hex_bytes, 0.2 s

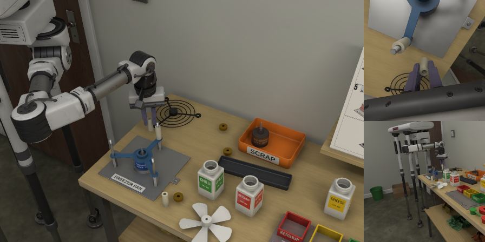R -149 914 1093, 0 100 0, -100 0 -7, 17. Base. Camera 998, -3 64 76, 100 5 0

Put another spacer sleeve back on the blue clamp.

9349386808098049D2E5A800800800
